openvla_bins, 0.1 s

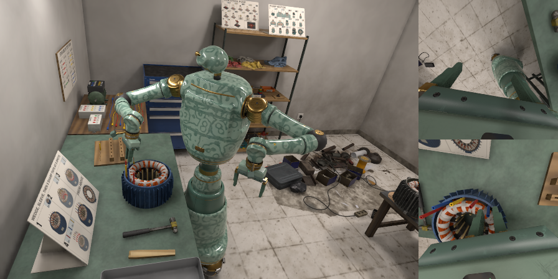R -405 93 1335, -24 88 41, -57 -47 68, 20. L 168 213 1156, -11 86 50, -86 -33 38, 110. Base. Camera 1772, 11 -86 -49

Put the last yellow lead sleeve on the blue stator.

128 124 126 128 128 128 46 128 128 128 128 128 128 255 128 128 128
